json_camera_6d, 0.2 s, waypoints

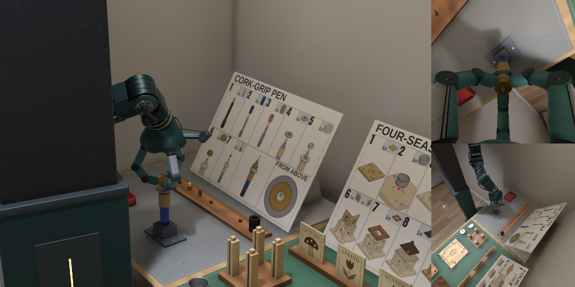R -115 93 1499, -1 92 38, -53 32 -79, 20, tips 0 -18 135, 16 9 135, -16 9 135. Base. Camera 1584, 0 -93 -38
{"arm": {"position": [-0.115, 0.093, 1.499], "rotation": [0.849, 0.210, -0.485, -0.528, 0.317, -0.788], "gripper": 0.020, "thumb": [0.000, -0.018, 0.135], "index": [0.016, 0.009, 0.135], "middle": [-0.016, 0.009, 0.135]}, "base": [0.000, 0.000, 0.000]}

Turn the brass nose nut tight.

{"arm": {"position": [-0.115, 0.092, 1.499], "rotation": [0.517, 0.323, -0.793, -0.856, 0.191, -0.480], "gripper": 0.005, "thumb": [0.000, -0.014, 0.134], "index": [0.012, 0.007, 0.133], "middle": [-0.012, 0.007, 0.133]}, "base": [0.000, 0.000, 0.000]}
